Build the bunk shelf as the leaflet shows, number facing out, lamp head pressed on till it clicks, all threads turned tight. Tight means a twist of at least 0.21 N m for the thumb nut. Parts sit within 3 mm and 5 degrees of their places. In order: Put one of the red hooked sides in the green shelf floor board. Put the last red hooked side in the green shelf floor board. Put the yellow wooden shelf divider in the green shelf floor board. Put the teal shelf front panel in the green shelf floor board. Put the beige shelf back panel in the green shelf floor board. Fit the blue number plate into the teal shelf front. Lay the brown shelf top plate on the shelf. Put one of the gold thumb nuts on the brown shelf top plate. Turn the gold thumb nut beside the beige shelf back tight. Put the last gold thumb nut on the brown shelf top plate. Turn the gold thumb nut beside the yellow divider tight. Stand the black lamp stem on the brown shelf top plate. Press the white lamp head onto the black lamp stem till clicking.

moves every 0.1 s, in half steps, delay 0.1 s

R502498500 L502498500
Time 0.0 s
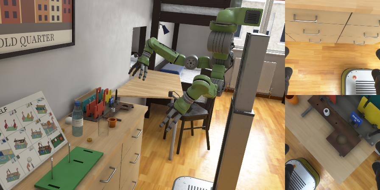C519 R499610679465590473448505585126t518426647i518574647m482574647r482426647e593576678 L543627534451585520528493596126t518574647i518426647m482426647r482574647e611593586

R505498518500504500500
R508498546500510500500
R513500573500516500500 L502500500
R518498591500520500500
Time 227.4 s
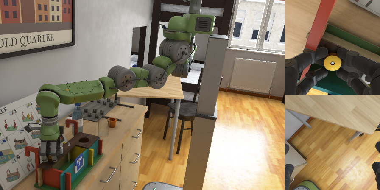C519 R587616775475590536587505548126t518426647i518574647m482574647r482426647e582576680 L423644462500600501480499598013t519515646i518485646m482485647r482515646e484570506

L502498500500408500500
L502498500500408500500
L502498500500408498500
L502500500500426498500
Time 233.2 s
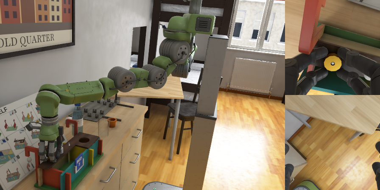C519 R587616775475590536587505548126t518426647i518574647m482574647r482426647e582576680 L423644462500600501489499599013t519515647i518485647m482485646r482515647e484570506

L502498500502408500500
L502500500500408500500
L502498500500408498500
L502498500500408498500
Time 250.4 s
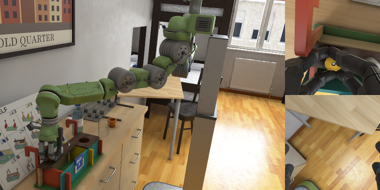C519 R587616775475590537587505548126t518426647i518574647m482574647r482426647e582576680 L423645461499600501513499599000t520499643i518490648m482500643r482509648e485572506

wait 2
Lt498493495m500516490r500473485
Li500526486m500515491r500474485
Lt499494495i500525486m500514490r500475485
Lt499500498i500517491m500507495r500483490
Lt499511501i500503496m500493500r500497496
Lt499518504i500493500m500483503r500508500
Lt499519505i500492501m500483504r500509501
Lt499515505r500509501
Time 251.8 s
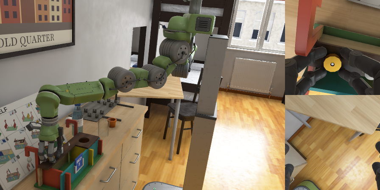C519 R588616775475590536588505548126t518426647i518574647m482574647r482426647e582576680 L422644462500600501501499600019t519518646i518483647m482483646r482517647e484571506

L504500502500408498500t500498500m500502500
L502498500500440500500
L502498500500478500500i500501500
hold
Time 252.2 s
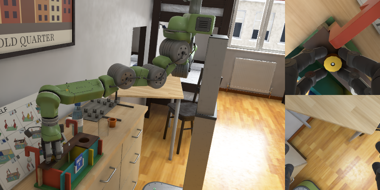C519 R588616775475590536588505548126t518426647i518574647m482574647r482426647e582576680 L423645462500600501445499583016t518516646i518484647m482484646r482516647e484568506

Lt500499500m500501500r500499500
Lt500498500i500504499m500502500r500497500
Lt500496500i500506499m500504500r500495500
Lt500496500i500506500m500504500r500495500
Lt500496500i500505500m500504500r500495500
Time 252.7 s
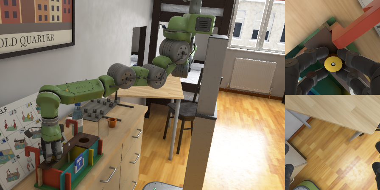C519 R588616775475590536587505548126t518426647i518574647m482574647r482426647e582576680 L423645462500600501444499583008t518513646i518489646m482487646r482512647e484567506

Lt500496500i500505500m500504500r500495500
Lt500495500i500506500m500504500r500495500
L502498500t500495500m500504500r500495500
Lt500495500m500505500
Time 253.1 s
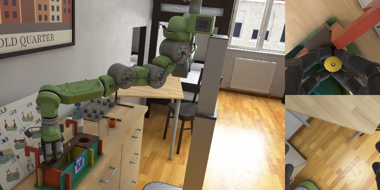C519 R587616775475590536588505548126t518426647i518574647m482574647r482426647e582576680 L423645462500600501444499583000t518508647i518493647m482492646r482508647e484567506

Lt500495498i500508497m500506498r500492497
Lt500489495i500517492m500515493r500483492
Lt500483491i500525486m500523487r500475486
L502498500t500483491i500525486m500523487r500475486
L502496500500506500500
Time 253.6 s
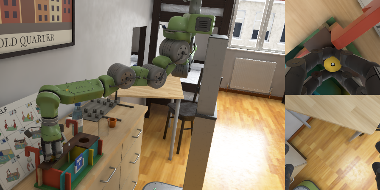C519 R588616775475590536588505548126t518426647i518574647m482574647r482426647e582576680 L423645462500600501444499583000t519506647i518495647m482496645r482502646e484567506

L502496500500540500500t499488494i500518491m500514493r500485492
L502496500500578502500t499489495i500517491m500515493r500484492
L502496500500596502500i500516491r500483491
L502498500500592502500t499490495i500522488m500515492r500478488
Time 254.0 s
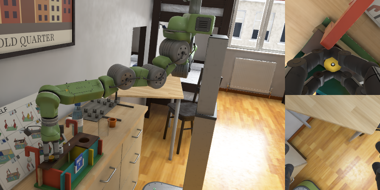C519 R587616775475590536587505548126t518426647i518574647m482574647r482426647e582576680 L423645462500600501470499595000t519502645i518495647m482498645r482506647e484569506

L502500502500558500500t499489494i500526486m500517490r500475486
L502500504500522500500t499494497i500520490m500512494r500481490
Li500521489
Lt498490494i500529483m500519489r500472484
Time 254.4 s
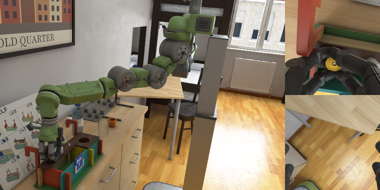C519 R587616775475590537587505548126t518426647i518574647m482574647r482426647e582576680 L423644461500600501513500599000t520500644i518492649m482498645r482507648e484570506

L502498502500500500500t498494497i500523488m500513493r500479489
Lm500514493
Lt498493496i500524487r500478488
Lt498489494i500530483m500519489r500472484
L502498500
hold
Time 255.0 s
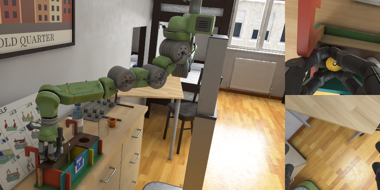C519 R587616775475590537587505548126t518426647i518574647m482574647r482426647e582576680 L422644461500600500513500599000t520500644i518491649m482498645r482507648e484570506

Lt498490494i500529484
Lr500474485
Lt499491494i500528484m500517489
Lt499494495i500523486m500513491r500478487
Lt499504498i500510493m500501497r500492493
Lt499514502i500495499m500488502r500508499
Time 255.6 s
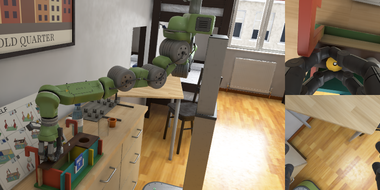C519 R588616775475590536588505548126t518426647i518574647m482574647r482426647e582576680 L423644461500600501513499599000t520501644i518492648m482498644r482506647e484570506

Lt499517503i500490500m500483503r500514501
Lt499519505m500483504r500514502
Lt499516504m500492501
L506498508502484500500t498513505i500499500
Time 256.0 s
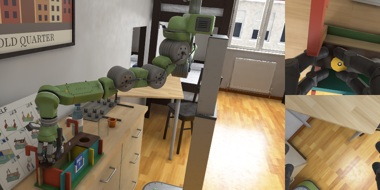C519 R587616775475590537587505548126t518426647i518574647m482574647r482426647e582576680 L422644460499600500513500599009t520510643i518484647m482484646r482515647e484570505

L506500510502458500500t498502501i500509497m500506498r500492497
L504502510500458500500t499492497i500518492m500515494r500482493
L502502506500478500500t499485494i500524489m500521491r500476489
Li500517492
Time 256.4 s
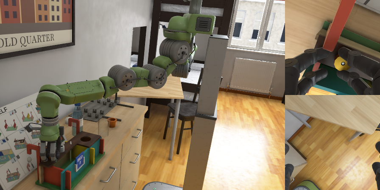C519 R588616775475590536588505548126t518426647i518574647m482574647r482426647e582576680 L423644462499600501492499600008t519515645i518491645m482488644r482512645e485569506

Lt500492497i500507497m500508497r500490496e500536500
Lm500509497r500489496
Lt500492497
Re500492498 Lt499491497i500507497r500488495e496488498
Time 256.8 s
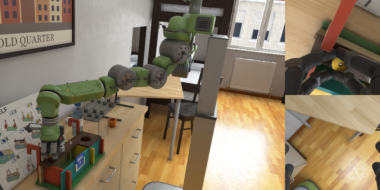C519 R588616775475590536588505548126t518426647i518574647m482574647r482426647e582576680 L423644462499600501489499599000t519510644i518499641m482494642r482506643e484569506

L500496498t499493498i500504498m500507497r500491496
Re500494500 L502488498t499502500i500493502m500496501r500503500e500500502
L502482498t500512502i500482504m500485504r500515503e504506504
Re500496500 L502478500t500514502i500479504m500482504r500518503e502506502
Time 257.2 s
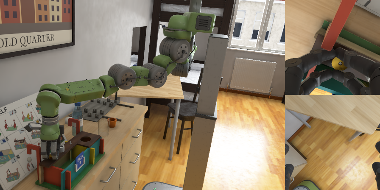C519 R587616775475590536587505548126t518426647i518574647m482574647r482426647e582575680 L423643462499600501489499599000t519511644i518495643m482492643r482507643e485568506

L506486504t500512502i500484503m500486503r500518503e504510506
Re500498500 L510494508500502498500t500505501r500513502e508516508
L514500511500504498500r500504500e510520510
Re500498500 L516500509498506498500r500499500e512522511
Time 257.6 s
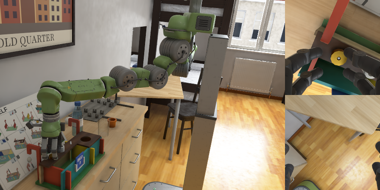C519 R588616775475590536588505548126t518426647i518574647m482574647r482426647e582574680 L424641463500600501491499600032t519524647i518477646m482476647r482527647e486572508

L516500509e514518511
L516500509500504500500r500498500e514516511
Re500508502 L514500507500504500500e508506504
hold
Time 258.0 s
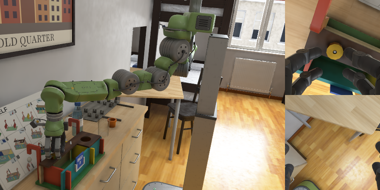C519 R588616775475590537588505548126t518426647i518574647m482574647r482426647e581573680 L427641465500600500494500600032t519524647i518476646m482476647r482525647e489575510

hold
hold
hold
L502504502
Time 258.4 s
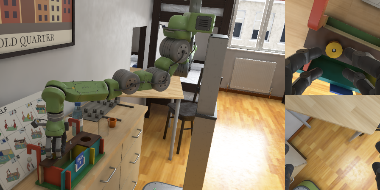C519 R587616775475590536587505548126t518426647i518574647m482574647r482426647e582575680 L427641465501600500494500600032t519524647i518476646m482476647r482525647e489574510

L502508504
L502510504
L502508500
L502508500
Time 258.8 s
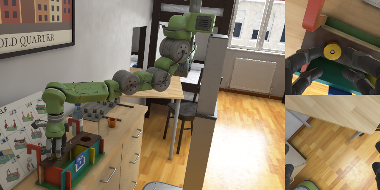C519 R588616775475590536587505548126t518426647i518574647m482574647r482426647e582575680 L427643466501600500494500600032t519524647i518476646m482476647r482525647e489575510

L502506498
hold
hold
hold
Lt500496500i500502500m500503500r500497500
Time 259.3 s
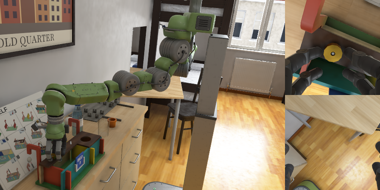C519 R588616775475590536587505548126t518426647i518574647m482574647r482426647e582575680 L427644466500600500494500600032t519524647i518476646m482476647r482525647e489576510

Lt500494500i500505500m500505500r500495500
Lt500494500m500505500r500495500
Lt500494500i500505500m500505500r500495500
Lt500500499i500505500m500505500r500495500
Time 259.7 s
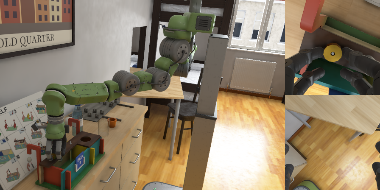C519 R588616775475590536588505548126t518426647i518574647m482574647r482426647e582575680 L427644466500600500494500600023t519519647i518480647m482481647r482519647e489576510

Lt500500499i500499500m500505500r500495500
Lm500505500r500495500
Li500499500m500505500r500495500
Lm500505500r500495500
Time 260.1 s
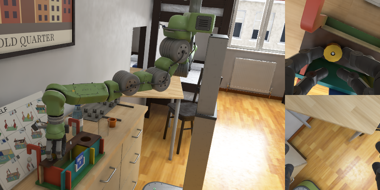C519 R588616775475590536587505548126t518426647i518574647m482574647r482426647e582575680 L427644466500600500494500600025t519520647i518479647m482486647r482514647e489576510

Lm500505500r500495500
Lm500505500r500495500
Lm500505500r500495500
Li500502500m500502500
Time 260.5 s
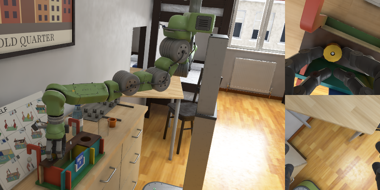C519 R588616775475590536587505548126t518426647i518574647m482574647r482426647e582575680 L427644466501600500494500600025t519520647i518479647m482493647r482508647e489576510

Lt500483494i500524490m500522488r500479488
Lt500468483i500544473m500540469r500461469
Lt500460473i500553457m500548451r500452452
L502498500500502500500i500552458m500547453r500454454
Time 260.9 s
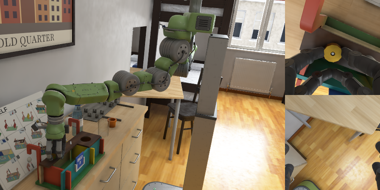C519 R587616775475590536587505548126t518426647i518574647m482574647r482426647e582575680 L427645466501600500494500600019t519517646i518482646m482495645r482504645e489576510

L502498498500512500500t500461474i500552458m500548454r500453455
L502500496500522500500
L502500494500526500500i500553458
L500500494500528500500
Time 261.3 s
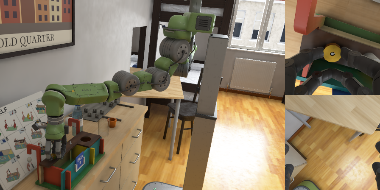C519 R588616775475590536587505548126t518426647i518574647m482574647r482426647e582575680 L427645465501600500507500600018t520517645i518482646m482496645r482504644e489576510

L500500494500530500500
L500500494502528502500
L500500496502522502500
L500500498500514500500
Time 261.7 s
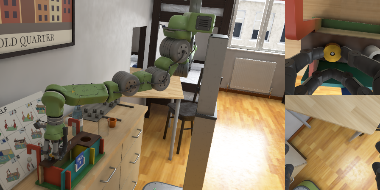C519 R588616775475590536587505548126t518426647i518574647m482574647r482426647e582575680 L427645464500600500525500597018t520517645i518482646m482496645r482504644e489577509

L500500498500512500500
L500500498500512500500
L500500498500512500500
L500500498500512500500
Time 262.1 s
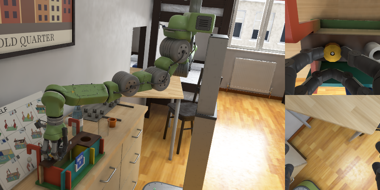C519 R588616775475590536587505548126t518426647i518574647m482574647r482426647e582575680 L427645464500600500531500595018t521517645i518482646m482496645r482504644e489577509

L500500498500518500500
L498500496500524500500
L498500496500522500500
L500500498502516500500t497461474i501553458
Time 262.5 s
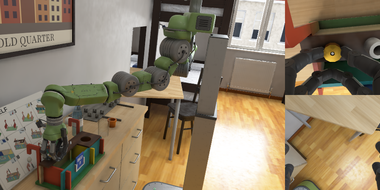C519 R588616775475590536587505548126t518426647i518574647m482574647r482426647e582575680 L427645463501600500543500590018t521517645i518482646m482496645r482504644e488577509

L500500498502512500500i501553458
L500500498500512500500i502553458
L500500498500512500500i502553458
L502500498500510500500i502553458
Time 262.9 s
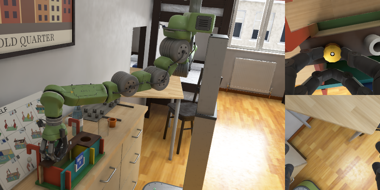C519 R588616775475590536588505548126t518426647i518574647m482574647r482426647e582575680 L426645463501600500550500586018t519517645i518482646m482496645r482504644e488577509

L502498500500498500500i502553458
Li502553458
Li502553458
Li502553458
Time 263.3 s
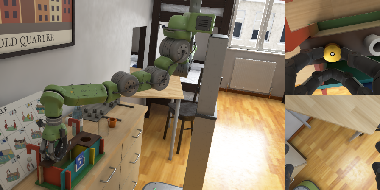C519 R588616775475590536587505548126t518426647i518574647m482574647r482426647e582575680 L426645463501600500549500587018t519517645i518482646m482496645r482504645e488577509

Li502553458
Lt499471484i502542474m500538471r500463472
Lt500491497i501514495m500513494r500487494
Lt500501500i500500501m500500501r500500501
Lt500501500i500499500m500499500r500501500
Lt499501500i500499500m500499499r500501499
Lt500501500i500499500m500499499r500501499
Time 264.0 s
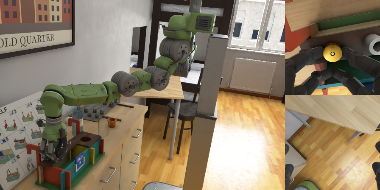C519 R588616775475590536587505548126t518426647i518574647m482574647r482426647e582575680 L426645463501600500550500587024t519520646i518479647m482493646r482507645e488577509

L502500500t500506500i500495500m500493500r500508500
Lt499509500i500493500m500485501r500515501
Lt499506500m500485501r500514501
Lt499501501r500510501
Lt500497500i500499500
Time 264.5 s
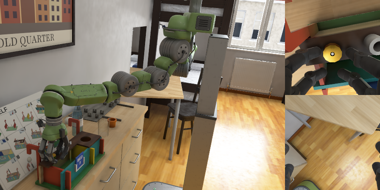C519 R588616775475590536587505548126t518426647i518574647m482574647r482426647e582575680 L426645463501600500550500586037t518527646i518474647m482481647r482519646e488577509

Lt500497500
hold
Lr500501500
hold
Re500490498 L502494500t500497500i500503500m500504500r500497500e502488502
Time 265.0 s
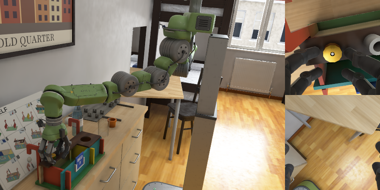C519 R588616775475590536587505548126t518426647i518574647m482574647r482426647e582575680 L426645463501600500550500586035t518524646i518473647m482476647r482523647e488577509

L504474508496498500500t500496500i500505500r500496500
L507458522494496502500t500496500i500505500
L511460559490490504500i500505500
L514466589486486503500t500494498i500509497m500510497r500491497
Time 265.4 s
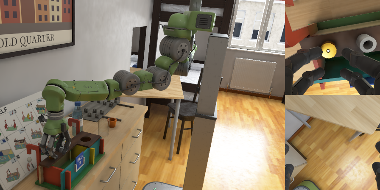C519 R587616775475590537588505548126t518426647i518574647m482574647r482426647e581573680 L427638468499600495547504588026t518520646i518478647m482480647r482520647e492577515

L521478609486484505500t500500501i500502500m500500499r500499500
L529488611490482506500t500501501m500498501r500502501
L537500608494482504500m500495501e561532569
L543506602496484502500e561530561
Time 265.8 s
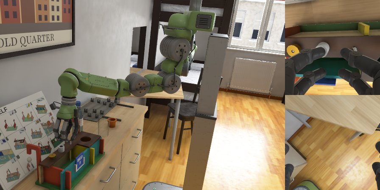C519 R588616776475590536588505548126t518426647i518574647m482574647r482426647e581573680 L431635489496599487537514592022t518519647i518481646m482481646r482519647e501582528

L552510598498484502500r500501500
L556512597500484502500
Re500498500 L556514599504484504500e568524543
L547516602508482506500
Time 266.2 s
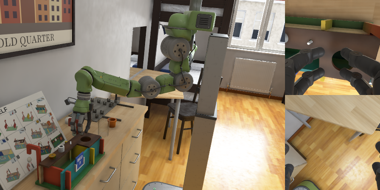C519 R588616775475590536588505548126t518426647i518574647m482574647r482426647e581573680 L442637510495599484526517595023t518519647i518480647m482480646r482520647e516588540

L533522604514480507500
L517530603518478505500
L498544598520478503500
L484558589520476499500
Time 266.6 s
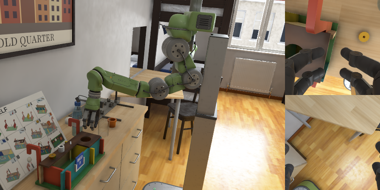C519 R588616776475590536588505548126t518426647i518574647m482574647r482426647e581573680 L447643535492599493508508599023t518519647i518480647m482480646r482520647e528591547

L477572575516476493500
L477580559512478491500
L486570537506480490500
L497552516502484494500
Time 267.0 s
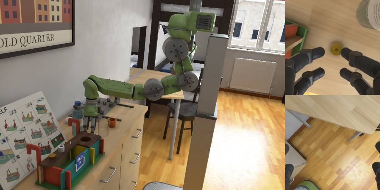C519 R588616775475590536587505548126t518426647i518574647m482574647r482426647e581573680 L443657547498600500494500600023t518519647i518480647m482480646r482520647e523592548

L502528504500492498500
hold
hold
hold
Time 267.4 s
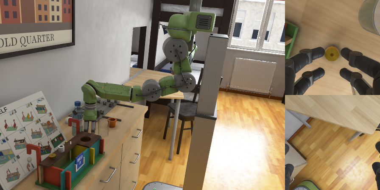C519 R588616775475590536587505548126t518426647i518574647m482574647r482426647e581573680 L443662549500600500489500599023t518519647i518480647m482480646r482520647e520594549

hold
hold
L500500496
L500502496
hold
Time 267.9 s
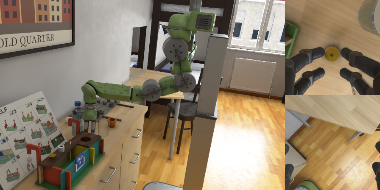C519 R588616776475590536587505548126t518426647i518574647m482574647r482426647e581573680 L443662549500600500489500599023t518519647i518480647m482480646r482520647e520594549

L500500498
hold
Re500490498 Le498488500
L502510498
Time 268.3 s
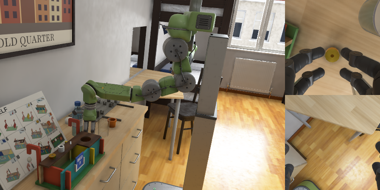C519 R588616775475590536587505548126t518426647i518574647m482574647r482426647e581572680 L443662548500600500489500599023t518519647i518480647m482480646r482520647e520593549

L502526498
L504538498
L500532498500498500500
L500522498
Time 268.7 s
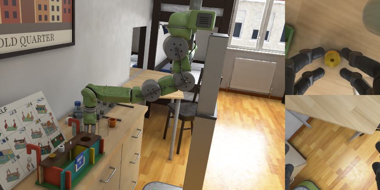C519 R588616775475590536587505548126t518426647i518574647m482574647r482426647e581572680 L443669548500600500488500599023t518519647i518480647m482480646r482520647e519595549

L502510498500500500500
hold
hold
hold
hold
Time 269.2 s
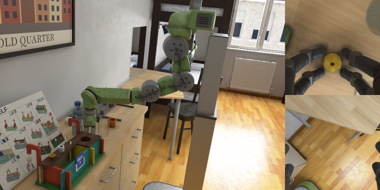C519 R588616776475590536587505548126t518426647i518574647m482574647r482426647e581572680 L443670548500600500488500599023t518519647i518480647m482480646r482520647e519595549

Lt500496500i500503500m500503500r500496500
Lt500494500i500505500m500504500r500495500
Lm500504500r500495500
Lt500494500i500505500m500504500r500494500
Lt500495500i500505500m500504500r500494500
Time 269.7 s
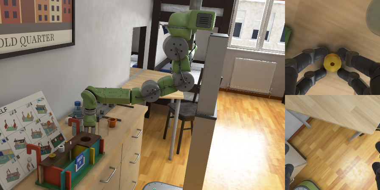C519 R588616776475590536587505548126t518426647i518574647m482574647r482426647e581572680 L443670548500600500488500599013t518514647i518485647m482484646r482515647e519595549

Lt500495500i500505500m500504500r500494500
Lt500494500i500505500m500504500r500494500
Lt500494500i500505500m500504500r500494500
Li500505500m500504500r500495500
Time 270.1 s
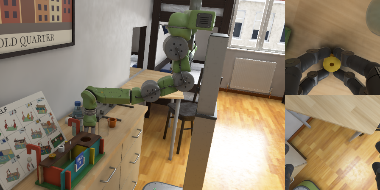C519 R588616776475590536587505548126t518426647i518574647m482574647r482426647e581572680 L443670548500600500488500599001t518507647i518490647m482488646r482509647e519595549

Li500505500m500505500
Lm500505500
Lm500506500
Lt500496498i500505498m500504498r500495498
